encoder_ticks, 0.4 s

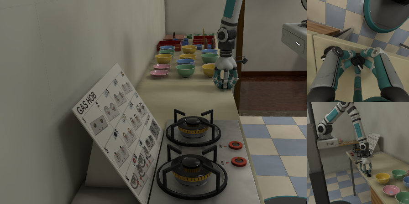R joints 43 48 119 0 13 -95, 367 -286 16, 0 0 -100, 62 79 0, 33, tips 0 -24 146, 23 -7 146, 14 20 146, -15 19 145, -23 -8 145. Torso joints 840. Base. Camera 505 1265 521, 13 -93 -35, -99 -13 -4
2537,2592,3401,2046,2199,971,33,0,-24,146,23,-7,146,14,20,146,-15,19,145,-23,-8,145,840,0,0,2048

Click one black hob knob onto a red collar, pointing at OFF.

2521,2576,3417,2045,2199,997,17,0,-10,139,3,0,134,3,2,134,-2,3,135,-4,-2,135,840,0,0,2048
